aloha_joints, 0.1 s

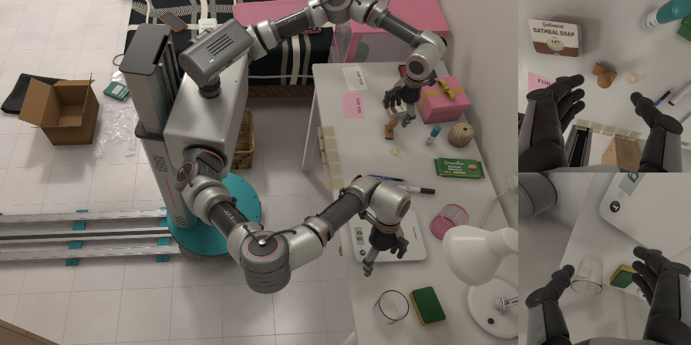R joints 129 46 -124 110 97 -85 7, 604 -362 117, 16 -25 -95, 67 74 -8, 88, tips 0 -56 146, 23 50 147, 0 50 147, -23 50 147. L joints 118 23 -121 62 -59 86 -33, 653 175 124, 0 0 -100, 44 -90 0, 70, tips 0 49 145, 23 -38 147, 0 -38 147, -23 -38 147. Torso joints 454. Base. Camera 314 -808 1215, -7 52 -85, 99 16 2
[2.058, 0.394, -2.115, 1.088, -1.022, 1.505, -0.567, 0.55, 0.000, 0.049, 0.145, 0.023, -0.038, 0.147, 0.000, -0.038, 0.147, -0.023, -0.038, 0.147, 2.253, 0.811, -2.156, 1.915, 1.696, -1.490, 0.118, 0.70, 0.000, -0.056, 0.146, 0.023, 0.050, 0.147, 0.000, 0.050, 0.147, -0.023, 0.050, 0.147, 0.454, 0.000, 0.000, 0.000]

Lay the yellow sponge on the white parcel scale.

[2.059, 0.393, -2.114, 1.088, -1.023, 1.505, -0.568, 0.46, 0.000, 0.039, 0.145, 0.023, -0.034, 0.147, 0.000, -0.034, 0.147, -0.023, -0.034, 0.147, 2.181, 0.712, -2.167, 1.819, 1.641, -1.466, 0.274, 0.62, 0.000, -0.054, 0.145, 0.023, 0.051, 0.147, 0.000, 0.051, 0.147, -0.023, 0.051, 0.147, 0.454, 0.000, 0.000, 0.000]
